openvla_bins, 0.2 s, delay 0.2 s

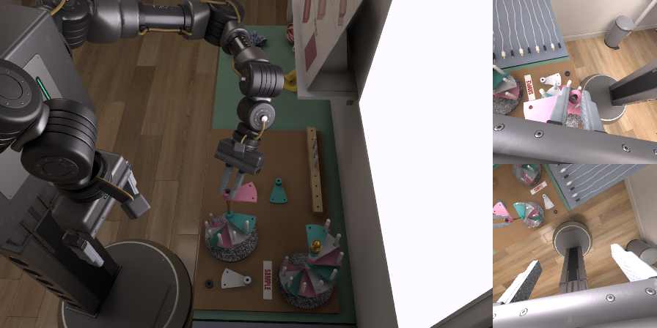R -206 93 624, 1 57 82, -29 79 -54, 110. L -46 68 999, -33 90 28, -87 -41 29, 18. Base. Camera 1140, -1 -57 -82

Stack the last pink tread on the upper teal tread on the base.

128 128 128 128 128 128 255 127 130 131 128 128 128 0 128 128 128
